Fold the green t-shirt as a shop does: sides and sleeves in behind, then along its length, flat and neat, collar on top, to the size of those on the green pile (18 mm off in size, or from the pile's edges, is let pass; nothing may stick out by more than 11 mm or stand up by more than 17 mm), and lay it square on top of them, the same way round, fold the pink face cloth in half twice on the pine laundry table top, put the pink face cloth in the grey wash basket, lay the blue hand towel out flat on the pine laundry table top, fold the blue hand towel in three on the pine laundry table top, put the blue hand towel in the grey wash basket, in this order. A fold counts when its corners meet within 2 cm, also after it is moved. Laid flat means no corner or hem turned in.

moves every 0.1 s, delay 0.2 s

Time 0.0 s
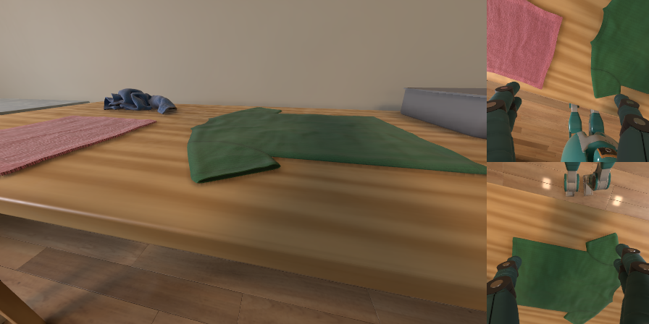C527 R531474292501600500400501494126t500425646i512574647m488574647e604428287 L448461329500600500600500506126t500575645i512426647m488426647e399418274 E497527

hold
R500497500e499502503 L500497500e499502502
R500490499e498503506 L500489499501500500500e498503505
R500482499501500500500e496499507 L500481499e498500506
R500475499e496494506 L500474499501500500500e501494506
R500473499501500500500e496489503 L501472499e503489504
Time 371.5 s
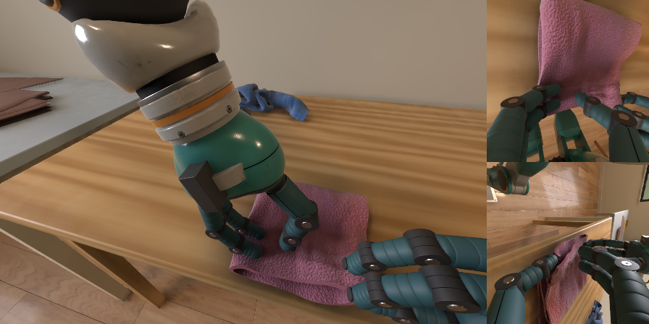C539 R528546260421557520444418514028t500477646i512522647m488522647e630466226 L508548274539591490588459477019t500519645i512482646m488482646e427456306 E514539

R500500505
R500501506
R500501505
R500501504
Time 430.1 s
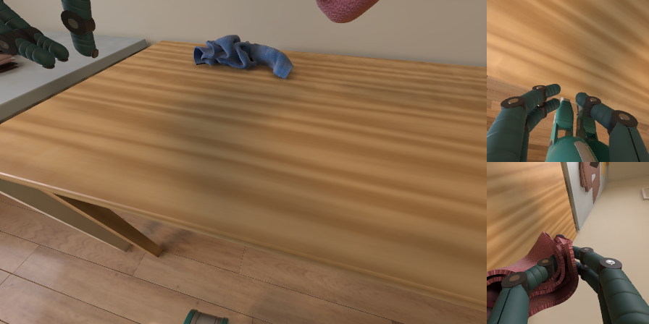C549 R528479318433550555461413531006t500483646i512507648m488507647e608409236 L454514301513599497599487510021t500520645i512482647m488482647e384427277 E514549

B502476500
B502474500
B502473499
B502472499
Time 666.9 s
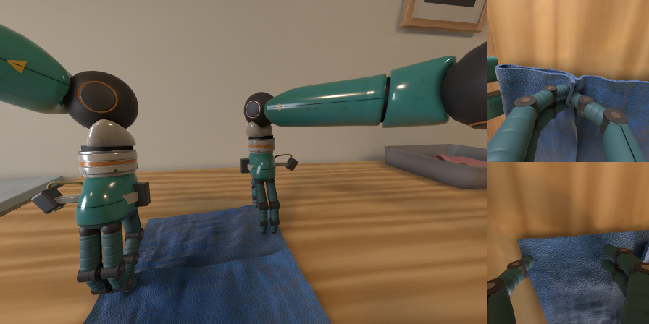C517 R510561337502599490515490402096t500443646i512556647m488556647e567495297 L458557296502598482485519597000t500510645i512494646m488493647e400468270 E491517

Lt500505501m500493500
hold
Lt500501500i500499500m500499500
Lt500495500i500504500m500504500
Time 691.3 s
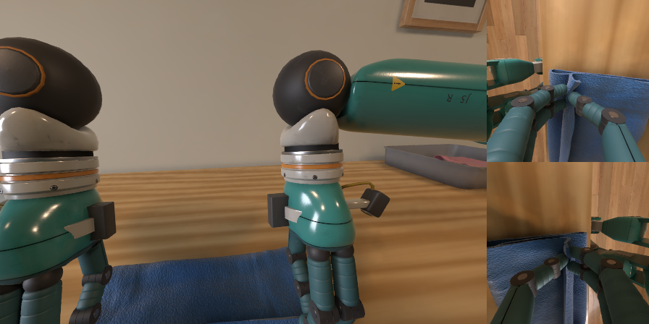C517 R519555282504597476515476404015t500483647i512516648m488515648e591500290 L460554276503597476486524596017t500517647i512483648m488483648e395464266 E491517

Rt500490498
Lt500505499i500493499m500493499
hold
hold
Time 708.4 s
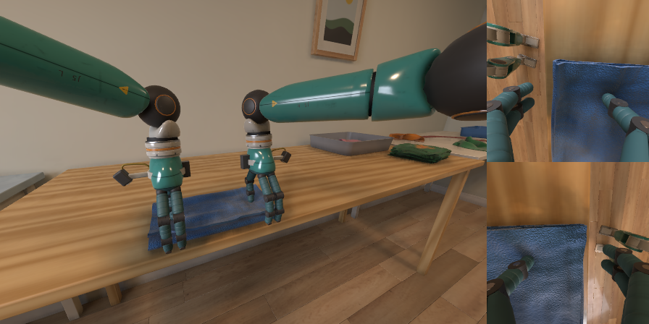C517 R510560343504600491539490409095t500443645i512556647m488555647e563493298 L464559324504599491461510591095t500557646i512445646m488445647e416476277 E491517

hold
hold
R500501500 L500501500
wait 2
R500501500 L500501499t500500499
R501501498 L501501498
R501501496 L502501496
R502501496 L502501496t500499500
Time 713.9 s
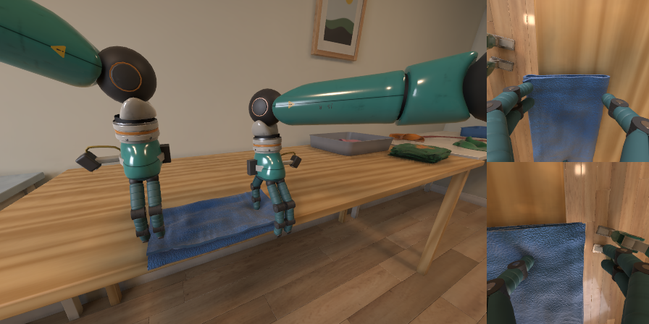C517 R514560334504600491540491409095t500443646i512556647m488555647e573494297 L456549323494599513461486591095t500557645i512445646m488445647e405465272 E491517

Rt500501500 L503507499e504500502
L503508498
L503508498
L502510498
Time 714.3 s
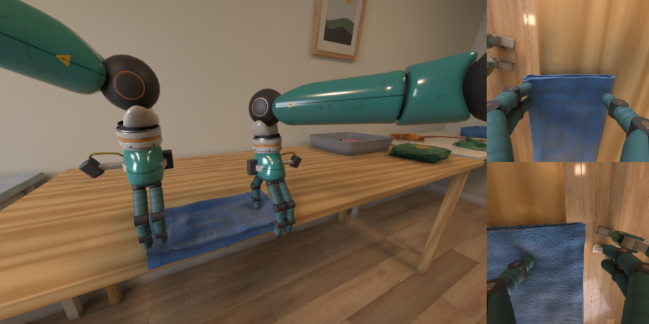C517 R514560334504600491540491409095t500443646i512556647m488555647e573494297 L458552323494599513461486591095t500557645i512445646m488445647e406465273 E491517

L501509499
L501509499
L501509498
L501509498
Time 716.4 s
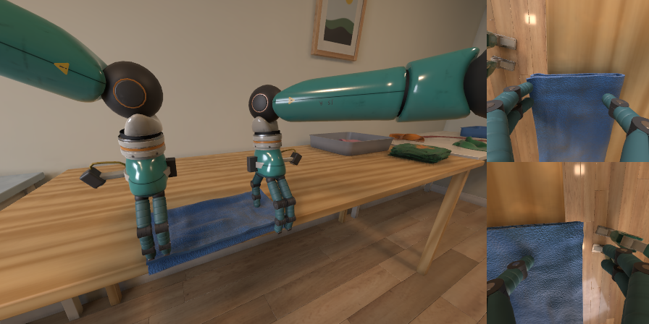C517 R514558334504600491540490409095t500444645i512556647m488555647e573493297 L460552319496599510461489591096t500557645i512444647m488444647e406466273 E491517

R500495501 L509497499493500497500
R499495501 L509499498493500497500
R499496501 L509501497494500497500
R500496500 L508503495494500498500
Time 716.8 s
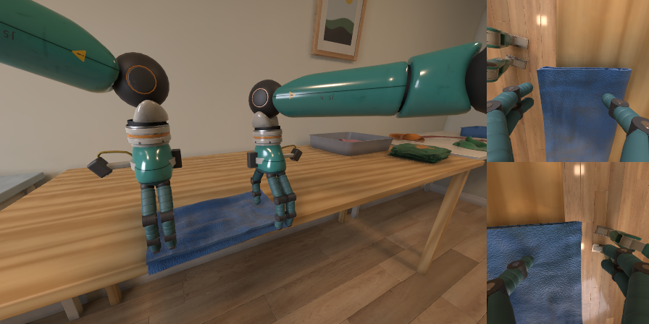C517 R514556334504599491539490409095t500443646i512556647m488555647e573492297 L464550318500600501460499592096t500557645i512444646m488444647e409467275 E491517

R500496500 L507504495495500498500
R500497501 L506504496496500498500
R499498501 L504504497497500499500
L502502498
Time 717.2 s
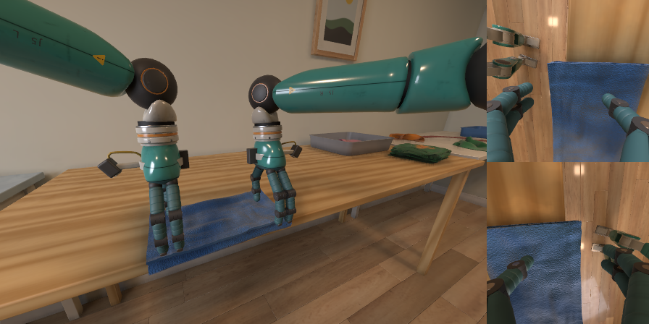C517 R513554335504599491539490409095t500443646i512556647m488555647e573491298 L467552316503600493461508592096t500557645i512444646m488444647e411470276 E491517

hold
hold
hold
hold
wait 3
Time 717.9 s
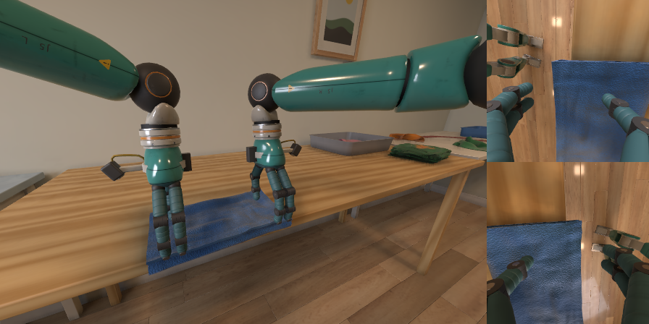C517 R513553335504599491539490409095t500443646i512556647m488555647e572491298 L468552316504599491461510591096t500557645i512444646m488444647e412470276 E491517

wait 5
R501504500 L500505500
R501509500 L500509499
R500512499 L500511499
R500511499 L501511499
R500511500 L501511499
R500510500 L500510500
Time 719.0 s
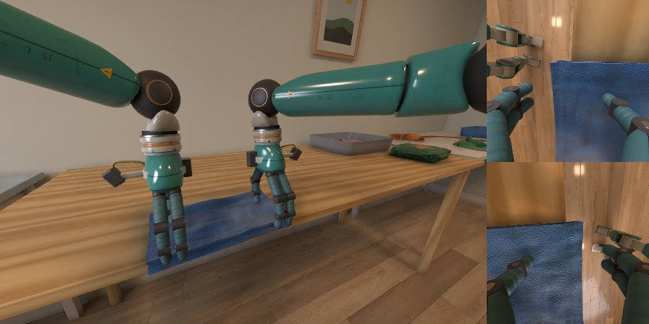C517 R513558335504599491539490409095t500443646i512556647m488555647e572493297 L468557315504599490461510591096t500557645i512444646m488444647e412473276 E491517

R500506500 L500506500
hold
R501501498 L501501498
R502501496 L501501496
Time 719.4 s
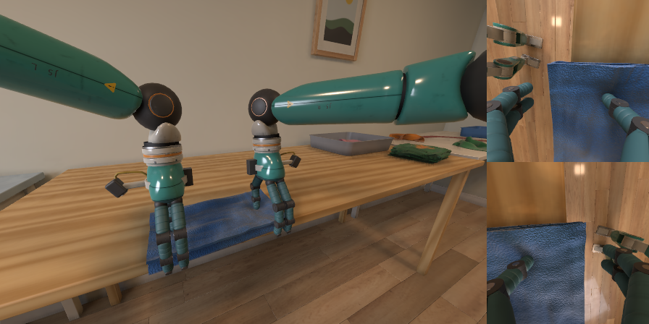C517 R513560335504600491539490409095t500443645i512556647m488555647e572494297 L468559315504600491461510591096t500557645i512444646m488444647e412474276 E491517

R502501495 L502501495
R503501494 L502501494
R503501493t500502501 L503501494
R503501493 L503501494
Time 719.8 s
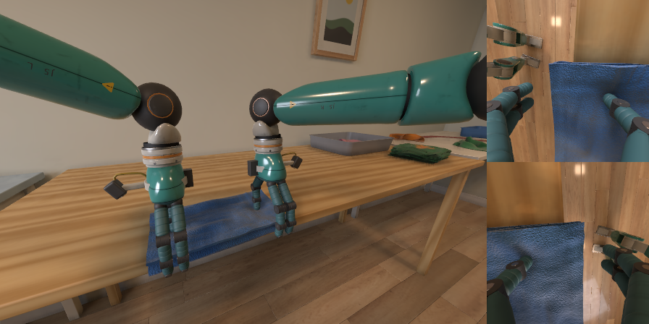C517 R514560333504600491540491409097t500441645i512556647m488555647e574494297 L469559314504600491461510591098t500559645i512444646m488444647e412474276 E491517

R503501494t500503501 L502501494t500498501
R502501495t500504500 L501501495t500497501
hold
R501501499t500504500
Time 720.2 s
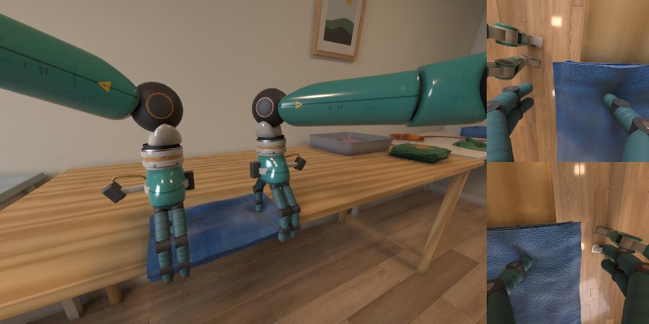C517 R515560330504600492540491409097t500441646i512556647m488555647e577495296 L470559311504600491461510591098t500559645i512444646m488444647e412474276 E491517

Lt500496500
hold
R500500500t500505500i500496500m500496500 L500500500t500494500i500505500m500504500
R500493500t500512500i500489500m500489500 L500494500t500488500i500512500m500512500e500493500
R499487499i500489500 L501487500t500498500i500502500m500501500
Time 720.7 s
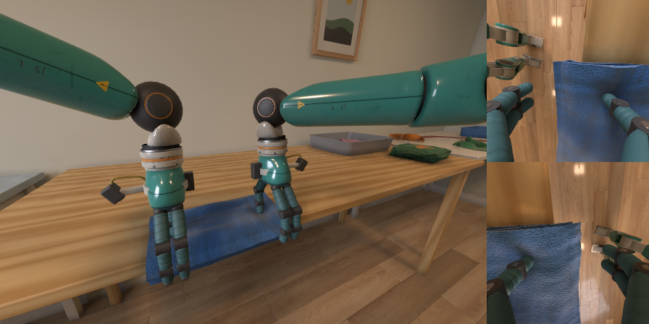C517 R515560330504600491539491409095t500443645i512556647m488555647e577495296 L470559311504600491461509591096t500557645i512444646m488444647e412474276 E491517

R499486499501500500500t500502500i500499500m500499500 L501485500501500500500t500496501i500503501m500503501
R498489499504500501500t500496500i500498500m500498500 L501489499504500500500t500499500i500505500m500505500
R498495498509500501500t500497500i500497500m500498500 L501496499509500502500t500494500i500505500m500504500
R499501497514501502500t500502500 L501502498514500503500t500498500i500505500m500504500
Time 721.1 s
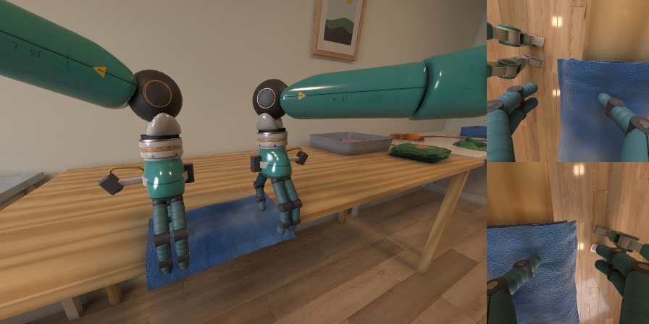C517 R515555329503600494540493408080t500450645i512548647m488548647e578492296 L470554311504600494461507592083t500551646i512451647m488450647e411469275 E491517

R500505496515501503500t500505500m500497500 L502505497516501503500t500497500m500503500
R501506496515501503500 L502505496515501503500
R500507496516500503500t500507500i500496500m500495500 L502506495515501503500t500498500
R500508496516500503500t500499500i500499500m500499500 L502508495515501502500t500499500i500503500
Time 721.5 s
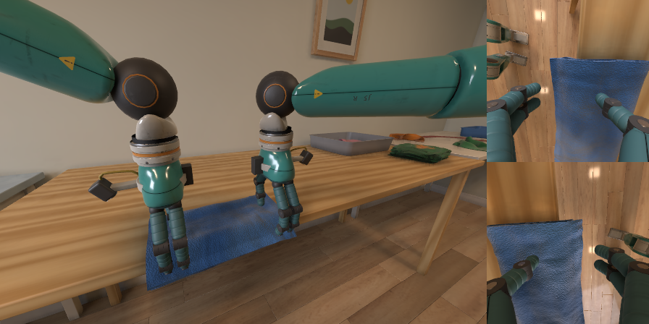C517 R515556329500599513538512408075t500452645i512544647m488545647e585493294 L471555311499599513462487592076t500547646i512455647m488454647e409466275 E491517

R500508495515501502500t500503500i500496500m500496500 L502508495515501502500t500495500i500506500m500505500
R500507495515501502500t500499500i500502500m500502500 L502507495516500503500t500500499i500501500m500501500
R500507496516501503500 L502507496516501503500t500495500i500503500m500504500e507509504
R500507496516501503500 L503507497516502503500t500501500i500497500m500498500
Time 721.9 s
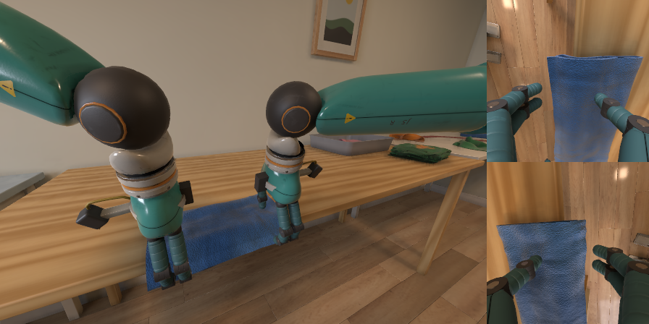C517 R514559327496593536537535414070t500455645i512542647m488542647e590497291 L472558309496593536463465586069t500544646i512459647m488457647e410469275 E491517

R500507495515502503500i500501500 L503506497515503503500
R500506495515502503500 L502506496515503503500
R500506495514502503500 L502506496514502503500
R499505496513502503500e495494504 L502505497513502503500e511515503
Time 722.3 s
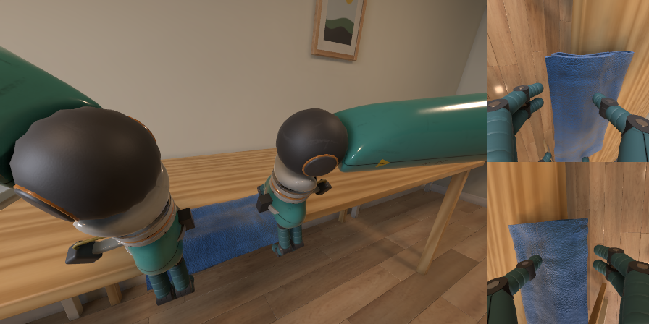C517 R514561325493582557532556424072t500455645i512544647m488544647e593503288 L473560308493582557468444577070t500544646i512457647m488457647e413475277 E491517

R495505495512502503500e480463521 L502504498512502503500e511512503
R495503496509501503500e466443530 L501504498509502502500e508511502
R500504497507501502500e456439527 L500504498507501501500e509508502
R503504498506502501500e446444520 L500503497507501502500e515501505
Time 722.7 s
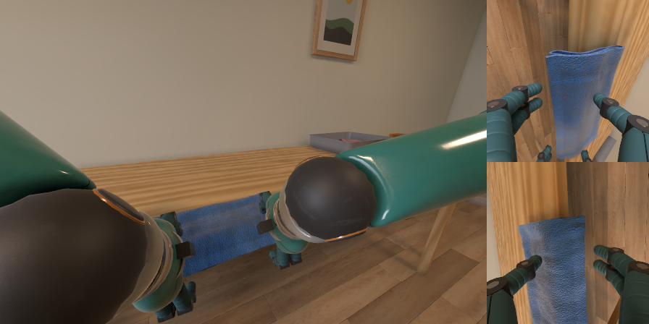C517 R512563323490568573527572436072t500455645i512544647m488544647e585491295 L474562307492568572473429565071t500545646i512456647m488456647e418481278 E491517

R504502500507503501500e440452512 L501502498507501502500e524493508
R505503500508503501500e441468505 L501504498508501502500e538486511
R504503499509502502500e450485500 L500504499509501502500e545485510
R502503498507502502500e464496498 L501503499508501502500e537490506
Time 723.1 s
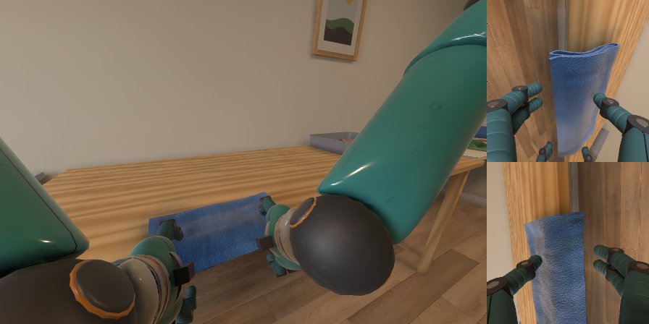C517 R514564323491560579524578443072t500455645i512544647m488544647e560471301 L474563306492561579476422558071t500545646i512456647m488456647e428478281 E491517

R500502499505502501500e479501498 L500501499505501501500e524496502
L500500499502500501500
hold
R500500499
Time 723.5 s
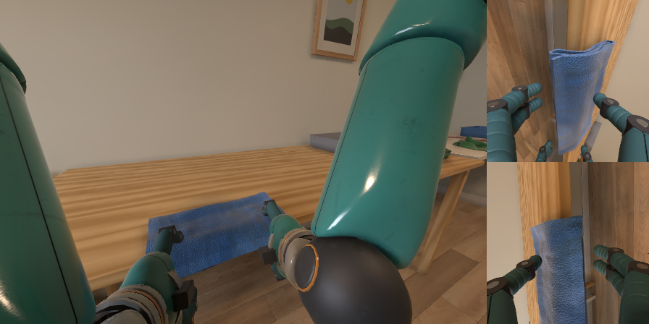C517 R514565323491552585521584450072t500455645i512544647m488544647e550471300 L474564305492553585478416550071t500545646i512456647m488456647e440476283 E491517

hold
R500500500t500494500i500506500m500506500 L499501501t500506500i500494500m500494500
R499502502t500491500i500509500m500509500 L498502502t500510500i500491500m500491500
R498503505 L497503503t500509500e502499500
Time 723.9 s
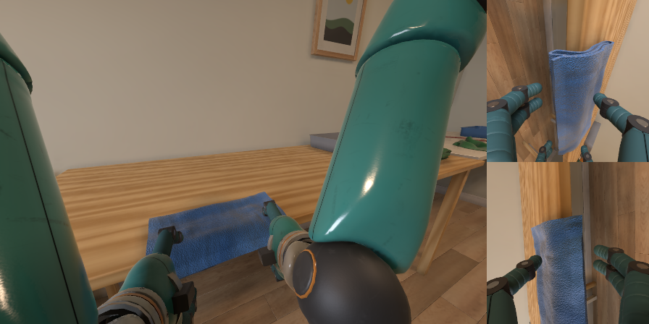C517 R515565322492552585521584450073t500454645i512544647m488545647e550471300 L474564306491553585478416550073t500545646i512456647m488455647e440476283 E491517

R497504507 L496504505e504497500
R497505509 L496505508e505496500
R497506509 L496505509e504496501
R497506509 L496505508i500499500e504497501
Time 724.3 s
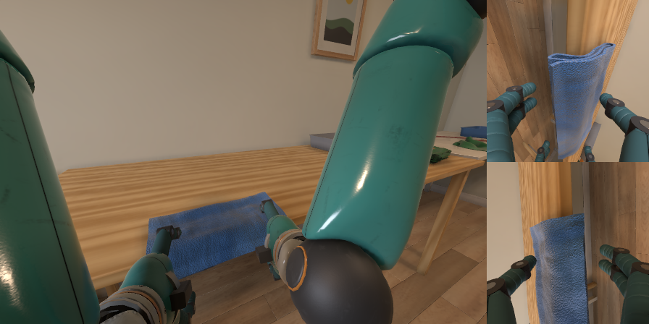C517 R513567325492552585521584450089t500446645i512552647m488552647e549472300 L473566308491553585478416550089t500554646i512448647m488448647e441475283 E491517

R497506507 L496506507e505499500
R498507506 L497507506e506501500
R499510503e494505499 L499509503e507504500
R499510503e492505498 L499510502e507505500
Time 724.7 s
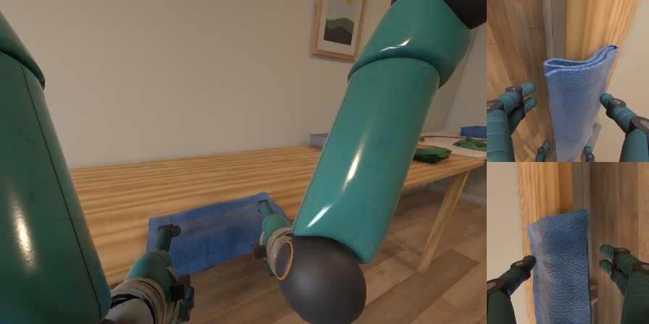C517 R512570329492552585521584450089t500446645i512552647m488552647e549474300 L471569311491553585478416550090t500554646i512447647m488447647e443474283 E491517

R498507502e494504498 L499508501e506504499
R500507500e496504499 L500506500e504504500
L500503500
R500501501
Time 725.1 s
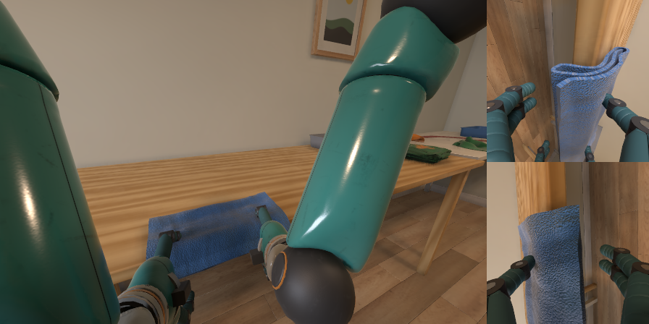C517 R512574329492552585521584450090t500446645i512552647m488552647e546476299 L471572311491553585479416550090t500555646i512447647m488447647e445476283 E491517

R499500503 L499500502t500499500
R498500504 L498501504
R498500505 L498501505t500498500e501498500
R497500506t500501500 L498500506e502496500
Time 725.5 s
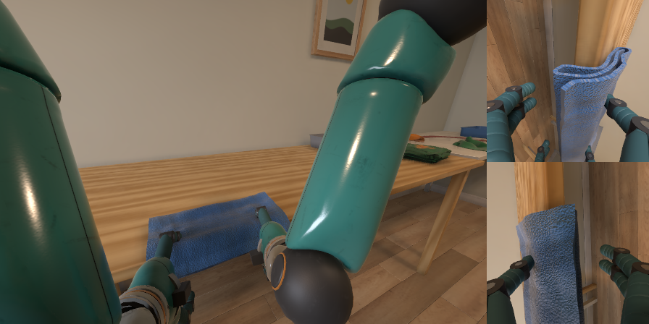C517 R511574331492552585521584450090t500445645i512552647m488552647e546476299 L470572313491553585479416550090t500555645i512447647m488447647e445476283 E491517

R497500507 L497500506e501496500
R497500506 L497500506e500497500
R498500505e504501501 L498500505e500498500
R499500504e506502501 L498500504e500498500
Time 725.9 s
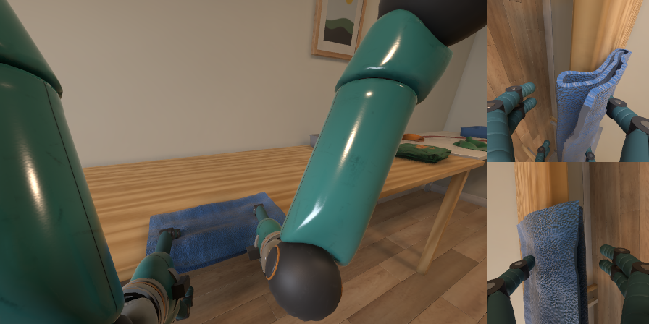C517 R510574333492552585521584450089t500446645i512552647m488552647e546476299 L469572315491553585479416550090t500554645i512447647m488447647e446475283 E491517

Re504502501
L500500501
L500501500
hold
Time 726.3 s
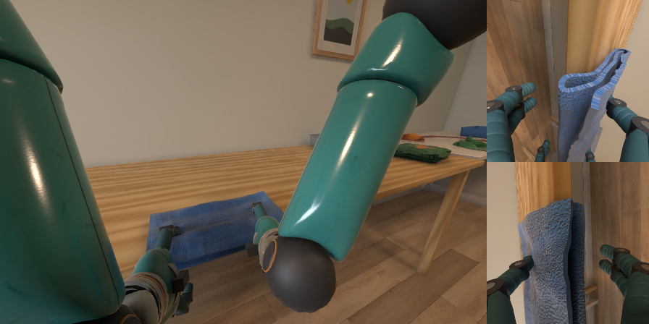C517 R510573334492552585521584450089t500446645i512552647m488552647e547476300 L469572316491553585479416550090t500554645i512447647m488447647e446474283 E491517

R500499500t500506501i500495500m500495500 L500500500t500494500i500505500m500505500
R500495499t500512500i500489500m500489500 L500496500t500488500i500512500m500511500
R501491498i500489500m500489500 L500492499m500511500
R501490497t500509500i500489500m500489500 L501490497t500490500i500512500m500511500e492495500
R501490497t500505500i500488500m500488500 L502490497t500494500i500512500m500512500e490496500
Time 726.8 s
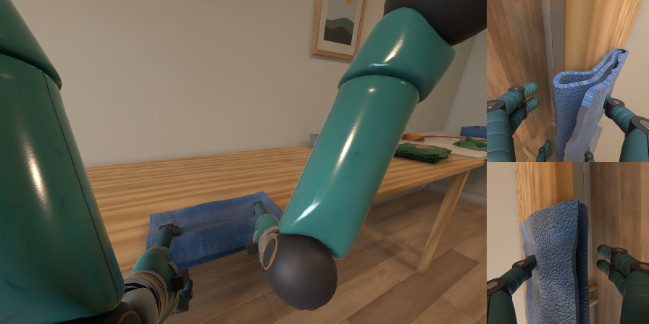C517 R510571333492553585521584450070t500456646i512543647m488543647e548474300 L469570315491553584479416550071t500545645i512457647m488457647e445473283 E491517

R501490497t500504500i500488500m500488500 L501491498t500495500i500512500m500512500e491496500
R501491498t500505500i500489500m500489500 L501490499t500495500i500510500m500511500e492495499
R500491499t500511500i500495500m500495500 L501490499t500489500i500505500m500505500e493495499
R500491501t500502500 L500491500t500499500i500501500e493495499
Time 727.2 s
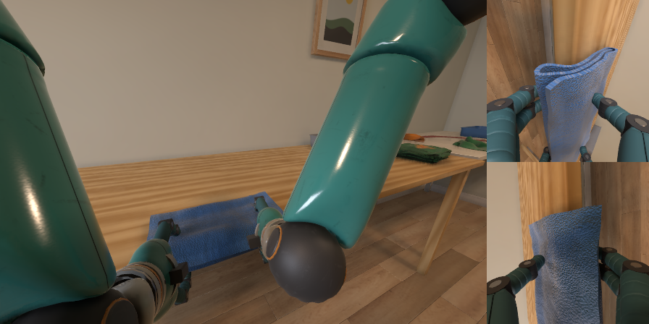C517 R511567332492553585522584450055t500460646i512532647m488533647e549471300 L470566314491553584479416550055t500540645i512469647m488468647e441471283 E491517

R500492501t500505499i500496499m500493499 L500493500t500495499i500505499m500504499e493497500
R499492501t500504499i500494499m500491499 L500493500t500496500i500502500m500502500e493496500
R499492501t500506499i500493499m500488498 L500493500t500495500e493497499
R499490501t500505499m500486497 L500492500t500496500e493496499
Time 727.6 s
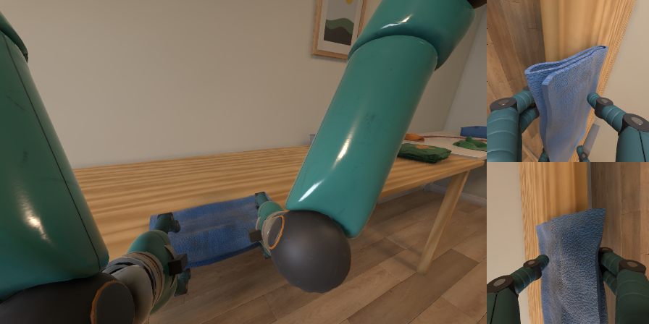C517 R511564332492553584522584450048t500467645i512528646m488536648e549468300 L470563314491553584479416550045t500534645i512473646m488472647e438469283 E491517

R500492500t500502500m500487498 L500494499i500503500m500503500e494498499
R500494500t500502500i500498500 L500495499t500498500i500499500m500501500e494499500
R500493501t500499501i500504501m500497500 L501495499i500499500e494499499
R500494501t500500501 L501495498m500499500e495499499
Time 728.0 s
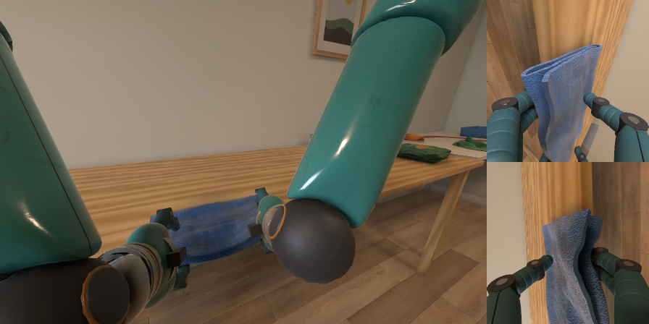C517 R511560331492553584522584450038t500471645i512523646m488530647e550465300 L470559314491553585479416550040t500530645i512473647m488473647e435467282 E491517

R500495500 L501495498
R500497499i500502500m500496499 L501497498
R500496499m500496499 L500496500
R500497499m500499500 L500496500e493501499
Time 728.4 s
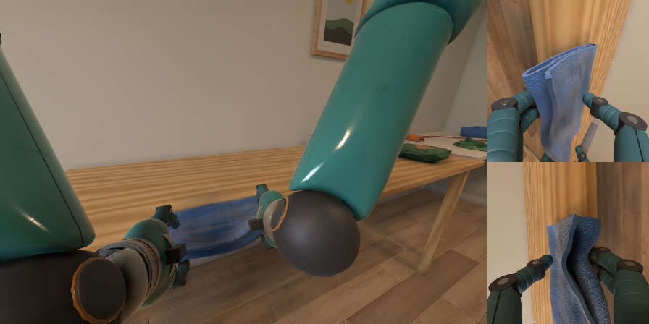C517 R511558331492552585522584450040t500471646i512527647m488528647e550463299 L470557313491553585479416550040t500529645i512472647m488472647e434467282 E491517

hold
hold
hold
hold
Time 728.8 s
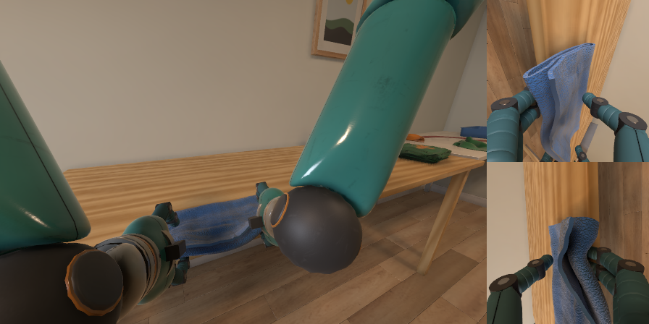C517 R511558331492552585521584450040t500471646i512528647m488528647e550462299 L470557313491553585479416550040t500529645i512472647m488472647e432467282 E491517

hold
Rt500503500i500497500m500497500 L500501500t500498500i500503500m500503500
R501502499t500505500i500495500m500495500 L500502499t500495500i500505500m500506500
Rt500505500i500495500m500495500 L501502498i500505500
R501502499t500505500i500495500m500495500 L501502498t500495500i500505500m500506500
R500503498t500505500i500494500m500495500 L501502499t500496500i500505500m500506500e504500501
R500503498t500505500m500495500 L500503499t500496500i500505500m500506500e505500501
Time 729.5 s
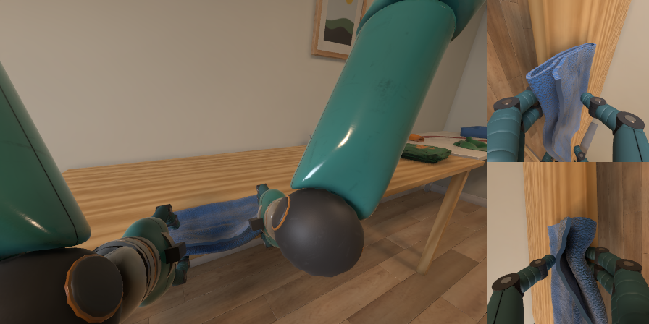C517 R511558331492552585521584450031t500475646i512524647m488524647e551463299 L470557313491553585479416550031t500525645i512476647m488477647e433468282 E491517

R501502499t500505500i500494500m500495500 L500503499t500496501i500506500m500506500
R501502499t500505500i500494500m500495500 L500502499t500496501i500506500m500506500
R501503498t500505500i500494500m500495500 L501502498t500495500i500506500m500506500
R500503498t500505500i500494500m500495500 L501502498t500494500i500506500m500506500
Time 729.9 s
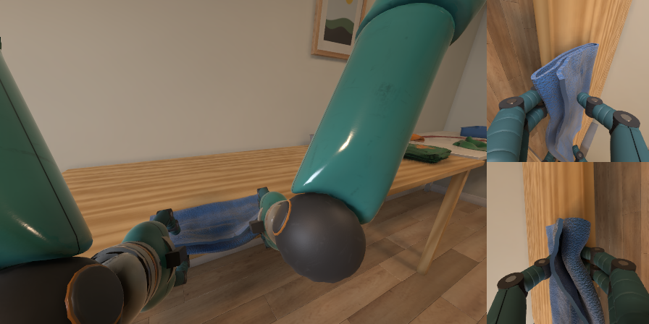C517 R512559330492552585521584450020t500481646i512518647m488518647e551464300 L471558312491553585479416550021t500520646i512481647m488483647e434469282 E491517

R500502498t500506500i500494500m500495500 L501503498t500494500i500506500m500506500e504501501
R500502499t500506500i500493499m500495500 Lt500494500i500506500m500506500e504501501
R501502499t500507499i500492499m500494500 L501502499t500494499i500506499m500507499
R501502499t500507499i500492499m500494500 L501502498t500493499i500506499m500507499
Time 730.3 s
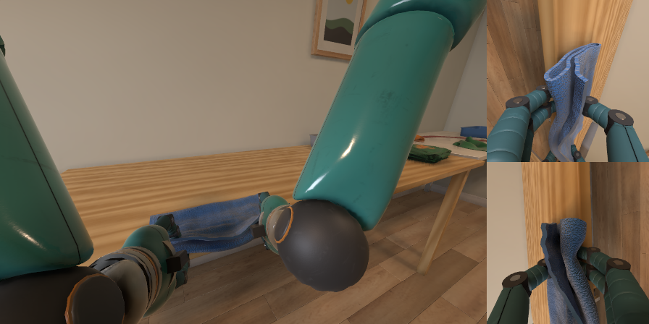C517 R512560329492553585521584450009t500486646i512513648m488513647e550465300 L471559311491553585479416550008t500514646i512488647m488490648e435469282 E491517

R500502499t500507499i500493499m500493499 L500502499t500497499i500507499m500508499
R500502499t500502499i500492499m500493499 L500502499
Ri500492499m500492499 Li500507499m500503498
Rt500507498i500494498m500495498 L500500500i500508499m500502498
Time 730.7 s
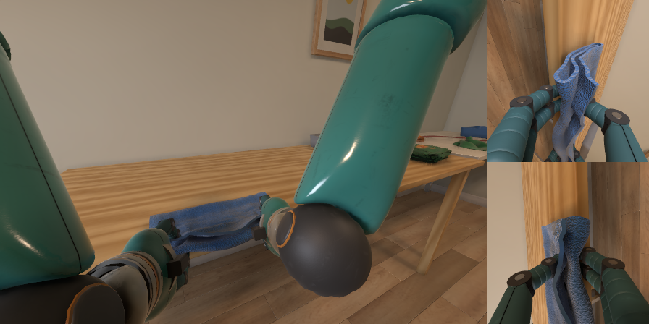C517 R512561329492552585521584450005t500488647i512509648m488510648e550466300 L471560311491553585479416550006t500515647i512491648m488493648e435470283 E491517

Rt500514495i500492496m500492496 Li500508499
Rt500519492i500489494m500489494 Lt500492497i500505498m500507498
Rt500519492i500487494m500487494 Lt500487495i500508495m500511496
Ri500487494 Lt500482492i500511493m500515494
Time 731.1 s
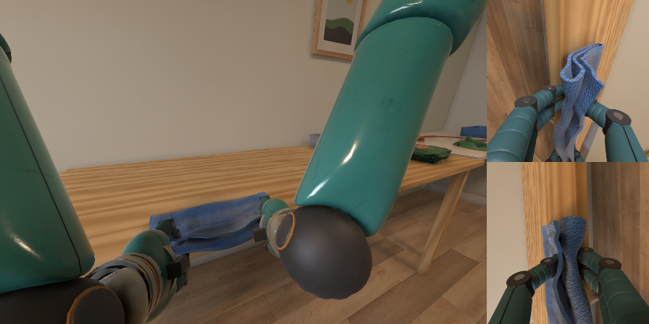C517 R512561329492552585521584450003t500488647i512508648m488509648e550466300 L471560311491553585479416550006t500516647i512494649m488492648e435470283 E491517

Lt500482492i500512494
hold
hold
R500497501499500499500 L500498500499500499500
R500495501498500499500 L500495501498500499500e491494498
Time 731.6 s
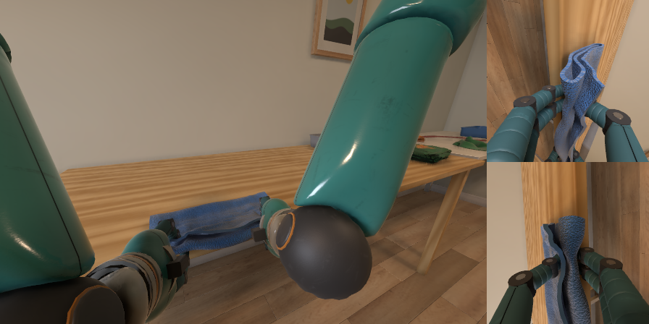C517 R512561329492552585521584450003t500489647i512508648m488509648e550466300 L471560311491553585479416550004t500515647i512493647m488494647e435470283 E491517

R499493502497500499500 L499493502496500499500e486492497
R498492503495500498500 L498493502495500498500e484491497
R499490503494500497500 L499491503495500497500e482489497
R499487504494500497500e510481498 L499487504494500497500e480486495
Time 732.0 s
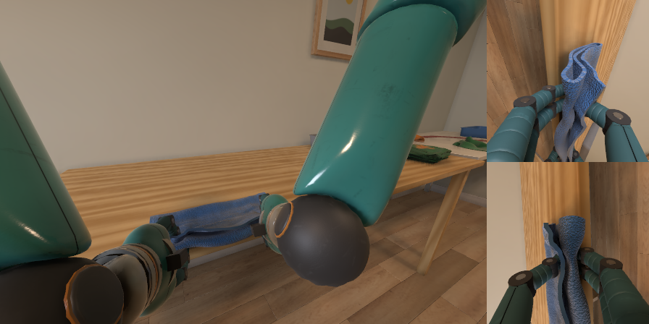C517 R512559329493556583523582447003t500489647i512508648m488509648e551462299 L471558312492556582477419554004t500515647i512493648m488494647e430467281 E491517

R498485504493500497500e515483498 L498485504493500497500e475485492
R498484505491500497500 L498484504492500497500e472486491
R498483506490500496500 L498483506490500496500e472485489
R497481507490500496500 L497481507490500496500e476479488
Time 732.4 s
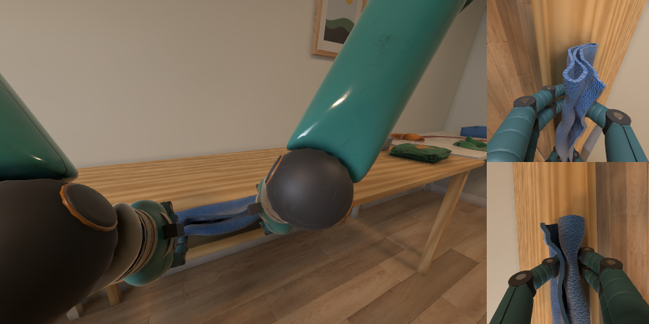C517 R511554331495564576527575439003t500489647i512508648m488509648e556453298 L470553313495564576473425561004t500514646i512493648m488494647e420462278 E491517

R496478508490500496500 L497479508490500495500e482473487
R497479508489500495500e506478493 L497480508489500495500
R497480509488500495500e510485495 L497479508489500495500
R497480509488500495500e506487495 L497479508488499495500
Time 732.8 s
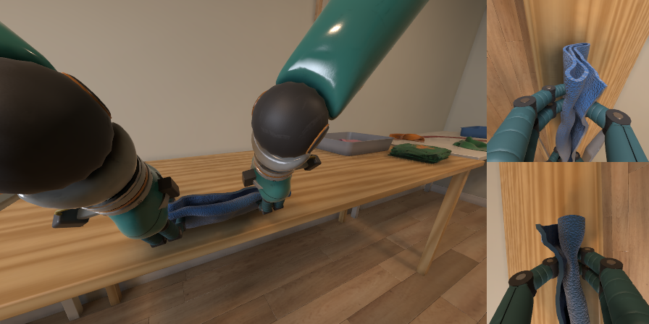C517 R510545334500575566531562428002t500489647i512508648m488510648e558441295 L469545316500576565469438572004t500514646i512493648m488494647e411451273 E491517

R496478510489499495500e500484493 L497478509489498495500
R496480510488498494500e497487494 L497480509489498494500
R496480511489498494500e496492496 L497480509489498494500
R495480511489498495500e497496498 L497480509489498495500
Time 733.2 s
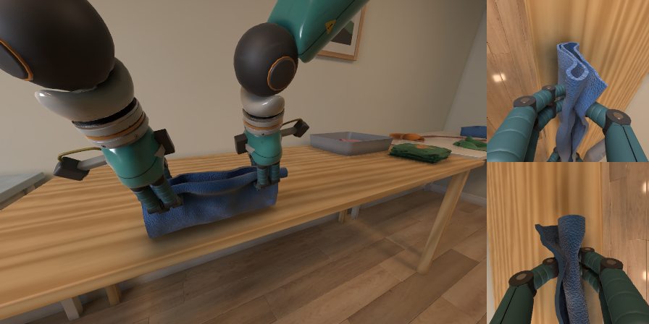C517 R508536338506585552536547419002t500490647i512509648m488510648e559435293 L468535319505585552463453581004t500514646i512492648m488494647e408440267 E491517

R496481511490497495500 L498481508490498495500
R496482511491497495500 L498482508491497495500
R496482511492497495500 L499482507492496495500
R496482512493495495500 L501482506493496495500
